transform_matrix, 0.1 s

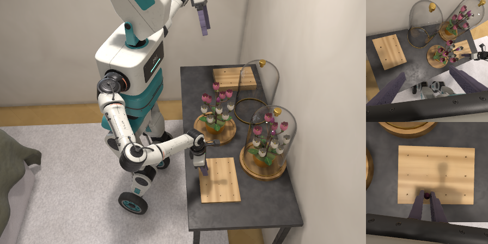R 467 -207 38, 20 6 -98, 28 -96 0, 18. L 281 325 445, 33 -27 -90, 18 -92 34, 128. Base. Camera 677 -1008 1336, -24 61 -75, 93 36 -1
right matrix: 0.940 0.275 0.200 0.467 0.270 -0.961 0.056 -0.207 0.207 0.001 -0.978 0.038; gripper: 0.018
left matrix: 0.927 0.180 0.330 0.281 0.275 -0.923 -0.269 0.325 0.256 0.340 -0.905 0.445; gripper: 0.128
base: 0.000 0.000 0.000

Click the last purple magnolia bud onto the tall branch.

right matrix: 0.941 0.276 0.198 0.467 0.270 -0.961 0.056 -0.207 0.206 0.001 -0.979 0.038; gripper: 0.013
